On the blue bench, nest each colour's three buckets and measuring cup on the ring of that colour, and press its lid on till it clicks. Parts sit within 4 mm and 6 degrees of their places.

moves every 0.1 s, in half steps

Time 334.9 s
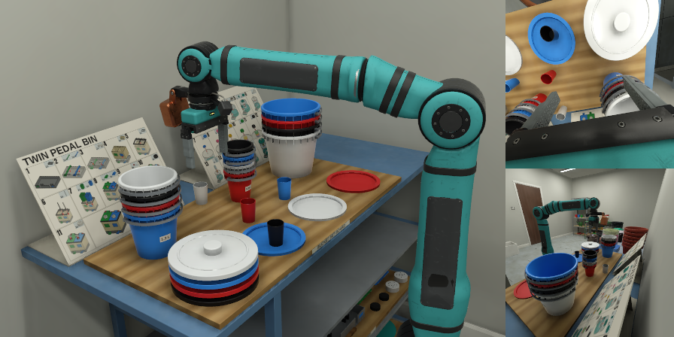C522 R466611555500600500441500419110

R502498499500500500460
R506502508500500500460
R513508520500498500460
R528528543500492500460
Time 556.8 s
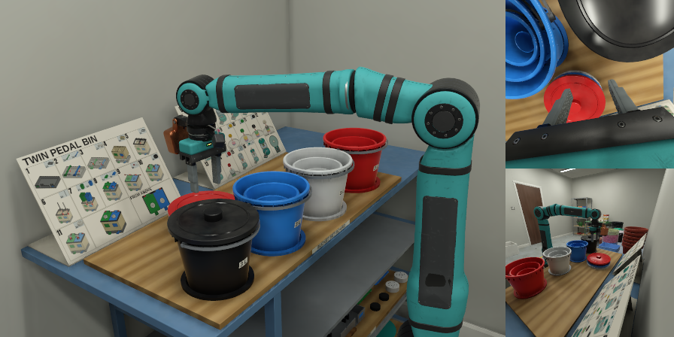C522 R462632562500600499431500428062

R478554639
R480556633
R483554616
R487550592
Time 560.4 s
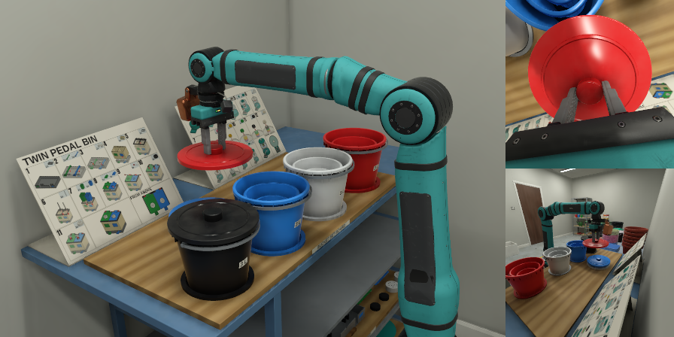C522 R469620597500600500429500429042

R636498571500504500500
R641502574501504498500
R643506575501504498500
R643506575501504498500
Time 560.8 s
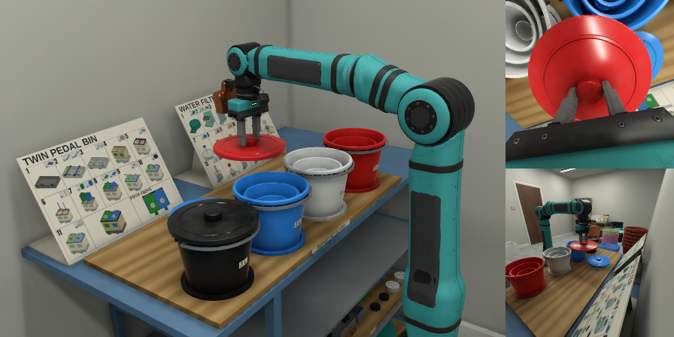C522 R493621611499600499427499431042

R643506575502504499500
R643506575502504499500
R643506575502504499500
R643506575501506498500
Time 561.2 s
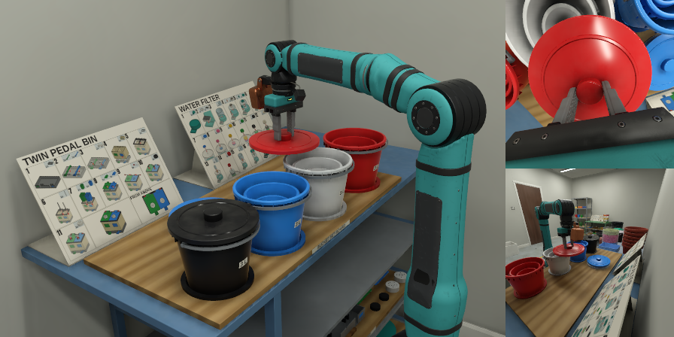C522 R518622624499600500426499433042

R643506575
R643506575501504498500
R643506575501504498500
R643504575502504499500
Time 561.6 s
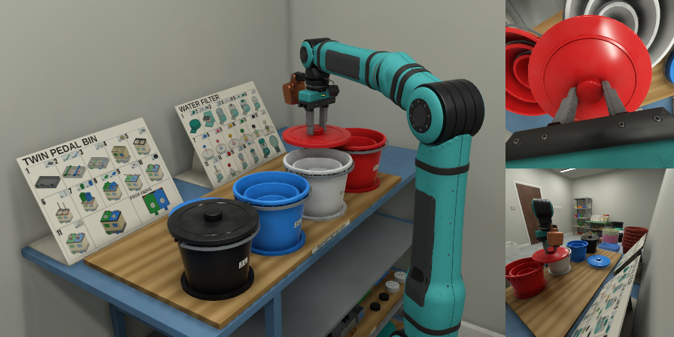C522 R543623638499600499424498435042

R642506572
R628506564503502497500
R607510554501502496500
R574512539
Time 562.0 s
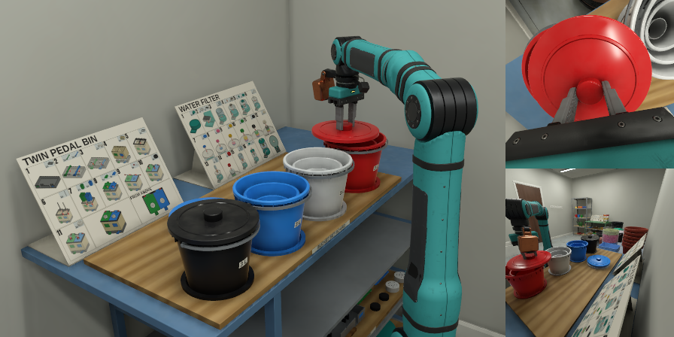C522 R566625650499600500423499437042

R547512523
R522508510
R510502503
hold
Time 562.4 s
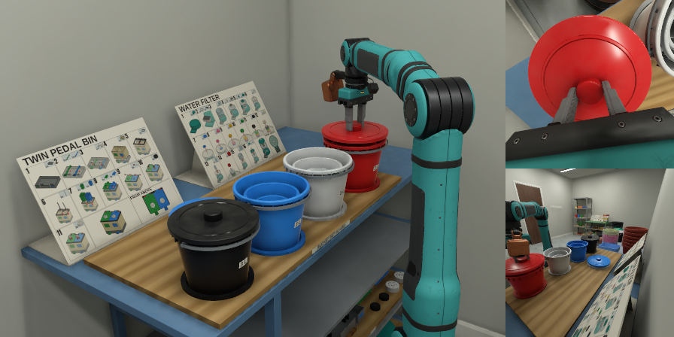C522 R572627654500600500422500437042

hold
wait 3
R499496496
hold
hold
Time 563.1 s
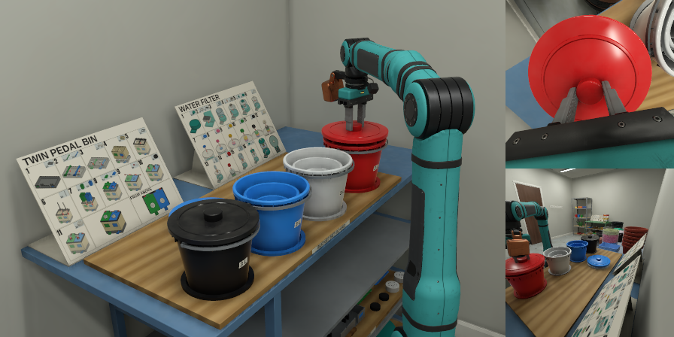C522 R572627654500600500422500437042

R499498496
hold
hold
R501508496
R501518496
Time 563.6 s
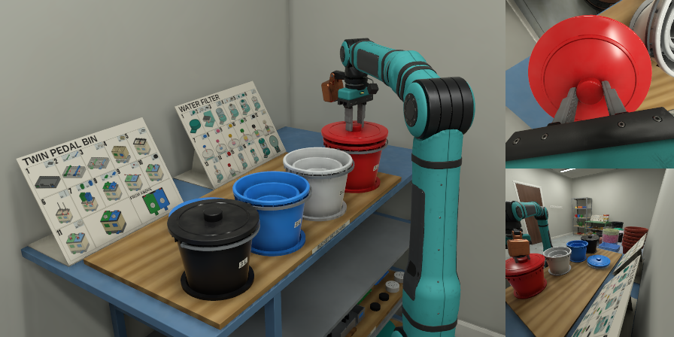C522 R571627654500600500422500437042

R501524498
R501522498
R501520498
R501518496
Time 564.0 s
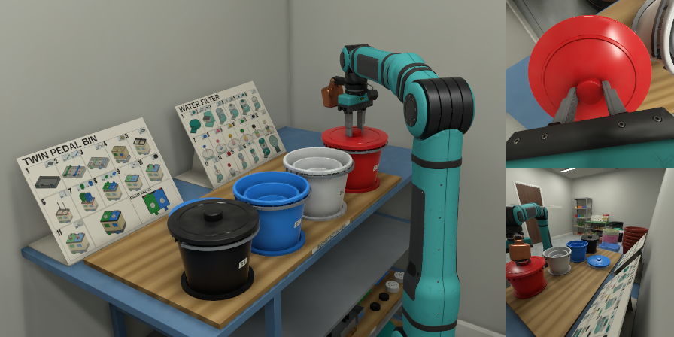C522 R571632654500600500422500437042

R501522498
R501528498
R501528498
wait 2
R501514496
R501502496
R501498496
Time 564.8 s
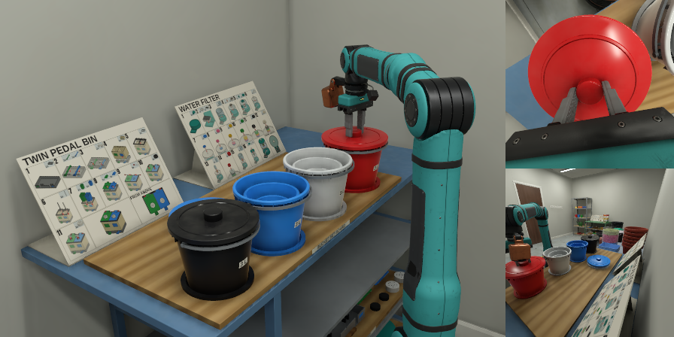C522 R571632654500600500422500437042

R501498496498500499520
hold
hold
hold
hold
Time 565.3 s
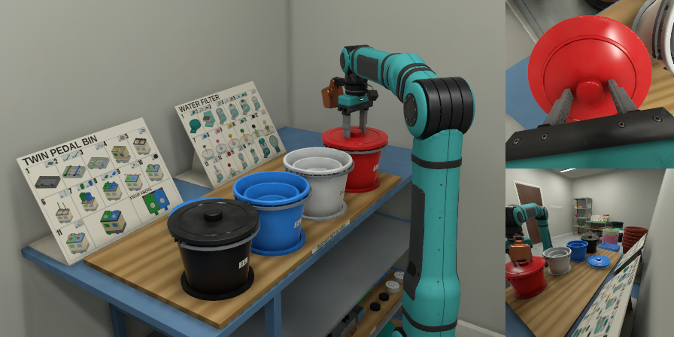C522 R572632653500600499422500437062

hold
R501482498
R499466498
R488446491
R474440482
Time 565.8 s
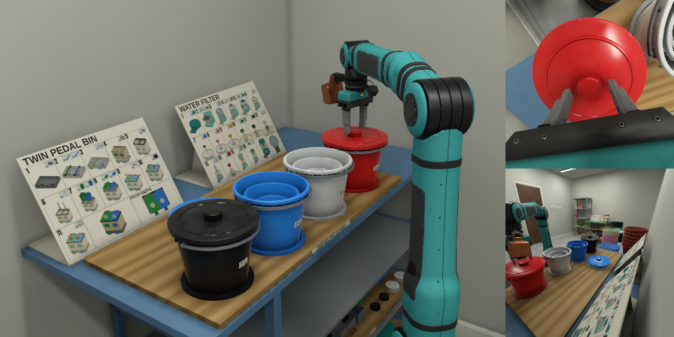C522 R571628653500600499422500437062

R441448465
R409464448
R381484434
R371498427
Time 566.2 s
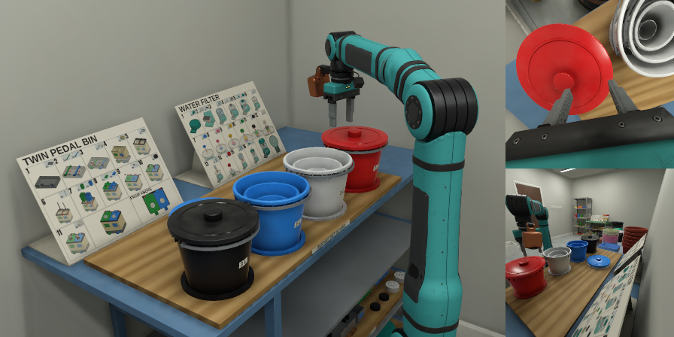C522 R557621646501600500423500437062

R367510426
R365516426
R363522425
R363526423
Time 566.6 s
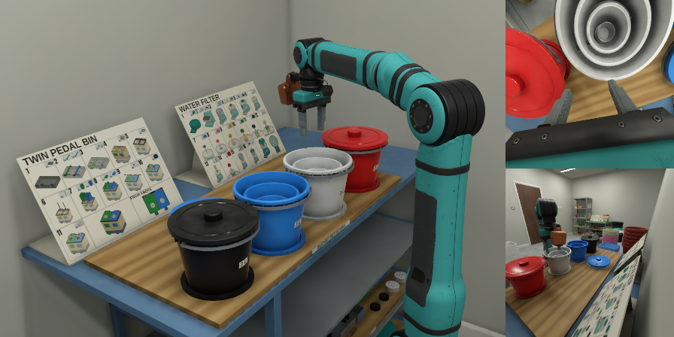C522 R533623633501600500423501437062

R365528424
R365530424
R365532426
R365534426
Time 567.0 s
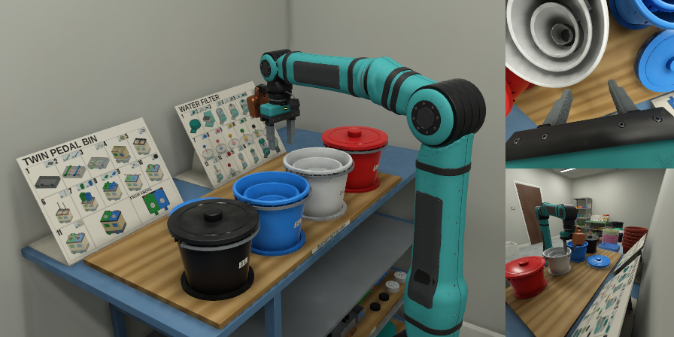C522 R510629619501600500423501437062

R367538426
R369540427
R368542429
R368544429
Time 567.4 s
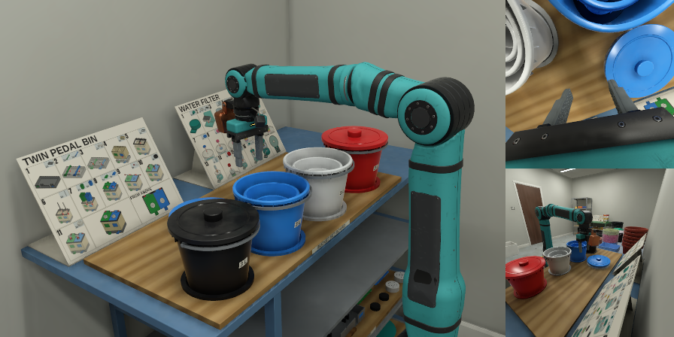C522 R486636607501600500423501437062

R370550429
R374554430
R392558441
R415558454
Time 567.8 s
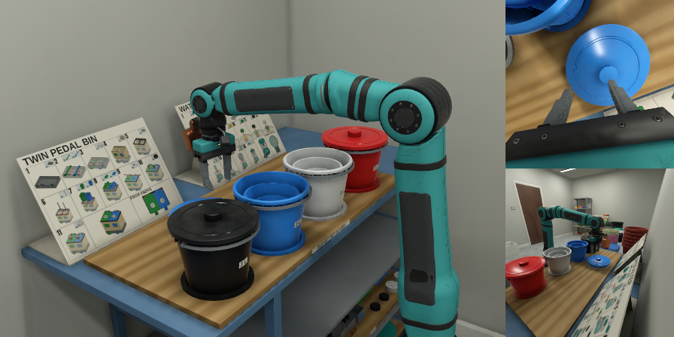C522 R467644596501600500423501437062

R448548469
R471536484
R489520493501500502500
hold
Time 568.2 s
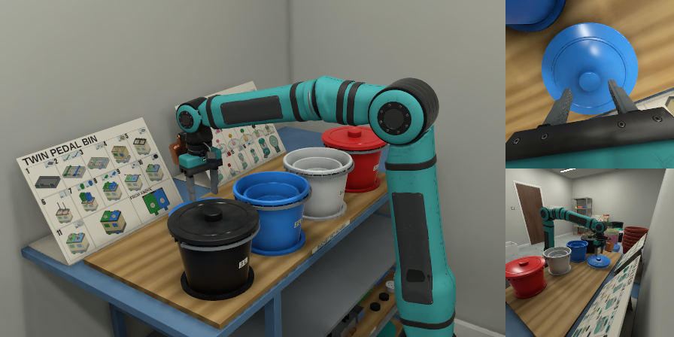C522 R457653590501600500423500437062

hold
hold
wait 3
R504498501
hold
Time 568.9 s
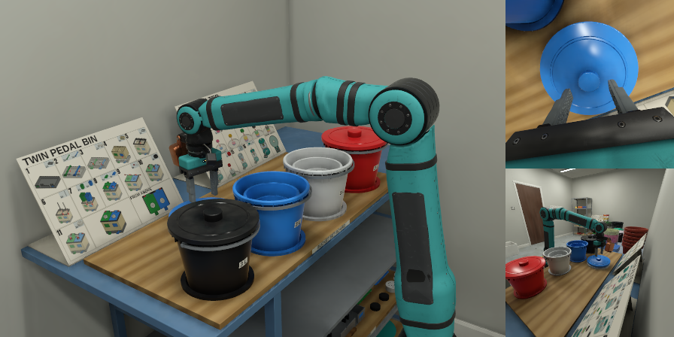C522 R457653590500600500423500437062

hold
hold
R502512501500502500500
R502526501
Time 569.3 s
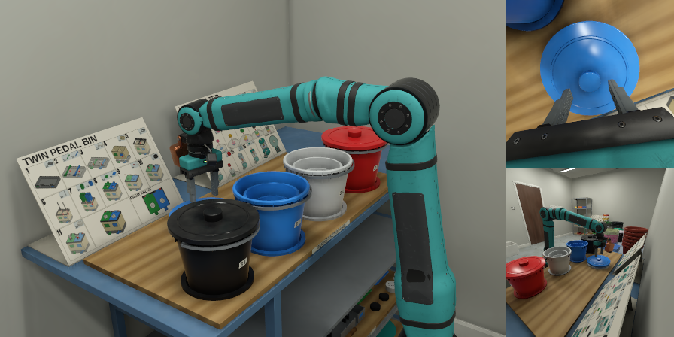C522 R457654591500600500422500437062

R502542501
R502548501499502502500
R502540499
R502528499
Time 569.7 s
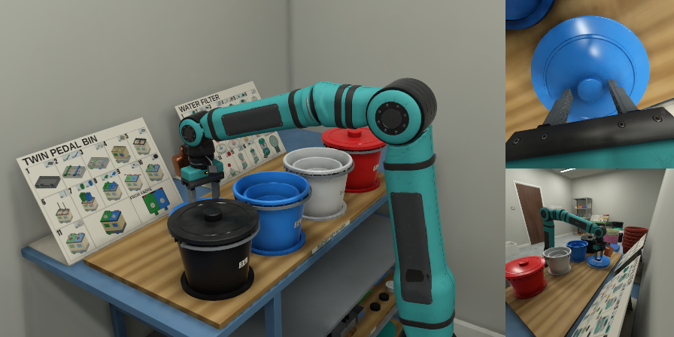C522 R457662591500600500421500438062

R501512498500500500500
R501506498500500500466
R500500500500498500500
hold
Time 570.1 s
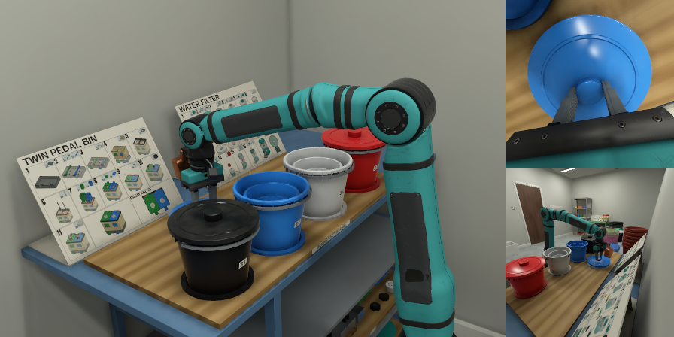C522 R457664591500600500422500438042

R502498501500498500500
hold
hold
R502484499
R502466499
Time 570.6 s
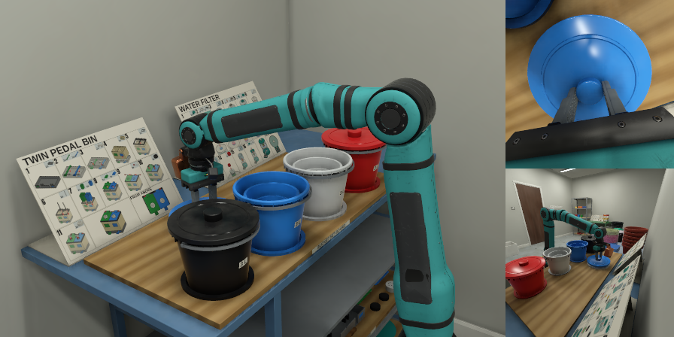C522 R457663591500600500422500437042

R502430499
R502398499
R501370498
R502360499
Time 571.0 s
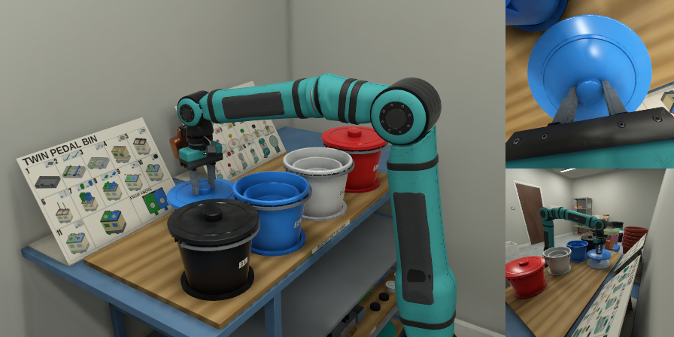C522 R457645591500600500422500437042

R507366496
R517384490
R535416478
R557446466
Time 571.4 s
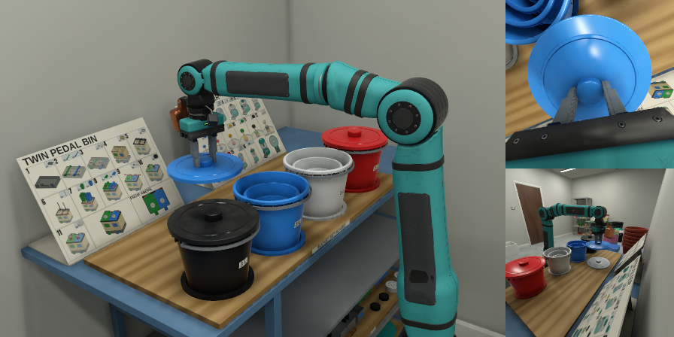C522 R461626589500600500422500437042

R586470451
R609482437
R622486428
R626488425
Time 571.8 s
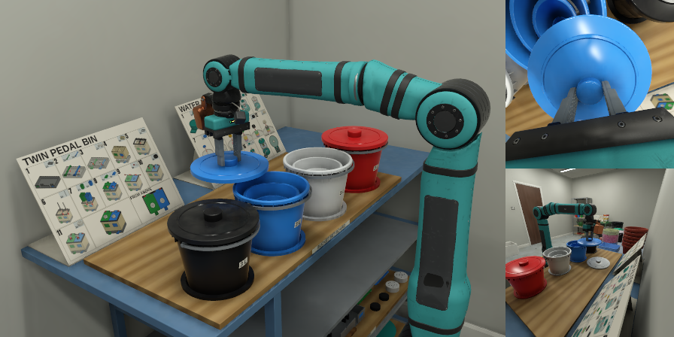C522 R480623578499600500422500437042

R626490427
R619492431
R599502442
R574516458
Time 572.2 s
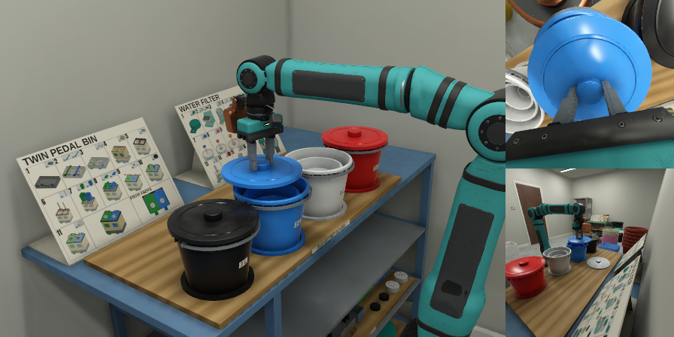C522 R500623567499600500422499437042

R544524475
R522524487
R508516494
hold
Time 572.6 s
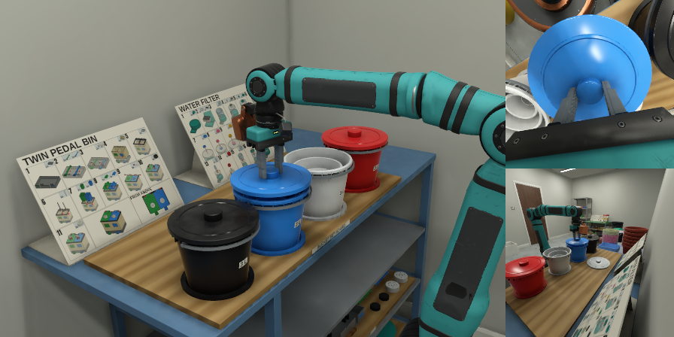C522 R504627564500600500422500437042

hold
hold
R502508499
R502518501
R502524501
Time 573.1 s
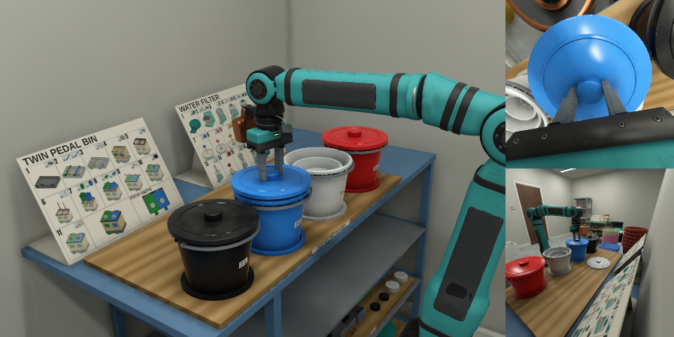C522 R504629564500600500422500437042

R500522500
R501520498
R501520498
R502522499
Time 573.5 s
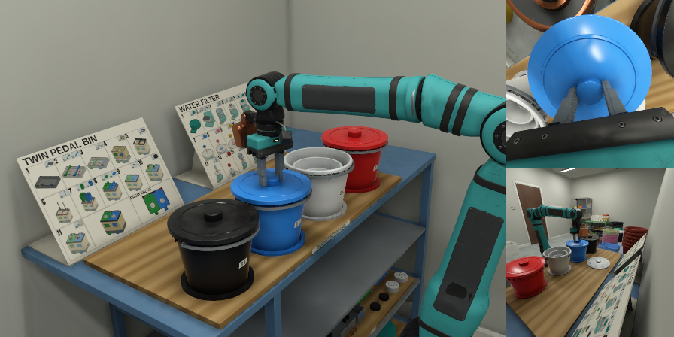C522 R504632565500600500422500437042

R502528499
R502528499
R501528498
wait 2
R501514498
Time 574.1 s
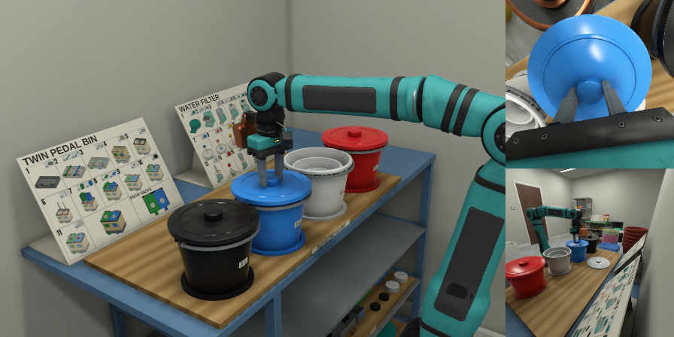C522 R504632565499600500422500437042

R501502498
R502498499
R502498499500500500520
hold
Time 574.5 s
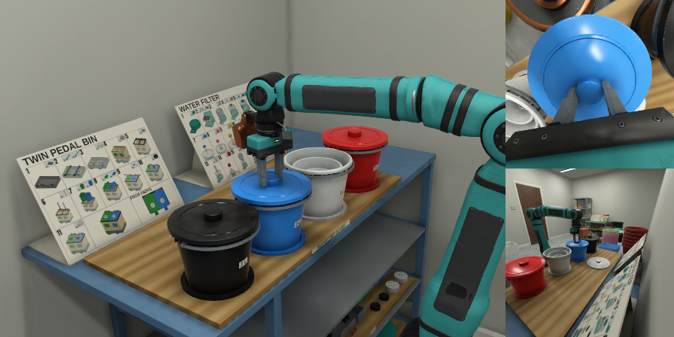C522 R504632565499600500422500437052

hold
hold
hold
R501498498
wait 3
R502484499
